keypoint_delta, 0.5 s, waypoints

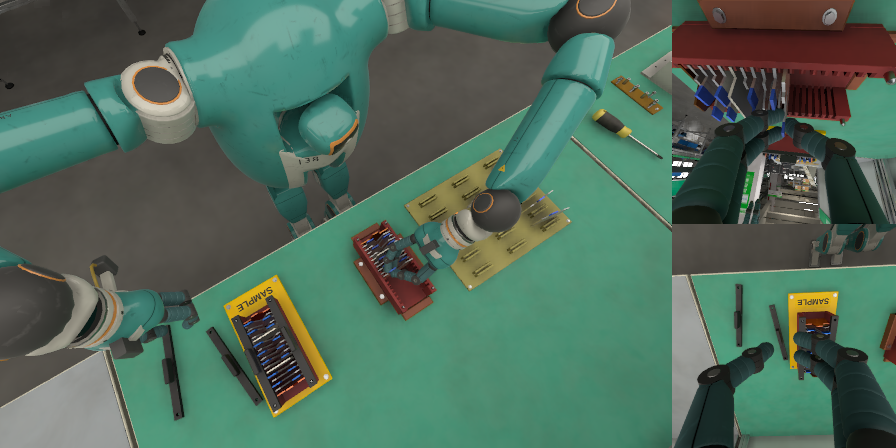R -266 477 22, 0 100 0, 85 0 53, 21, tips 0 -20 145, 12 18 147, -12 18 147. L 107 631 139, -59 77 -24, 46 7 -89, 0, tips 0 7 145, 12 -7 146, -12 -6 146. Base. Camera 713, -3 93 36, 100 3 0

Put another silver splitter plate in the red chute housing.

R500500500496500498504500502t500500500i500501500m500501500 L500494500504501492496499508t500508501i500492500m500492500 B500500500
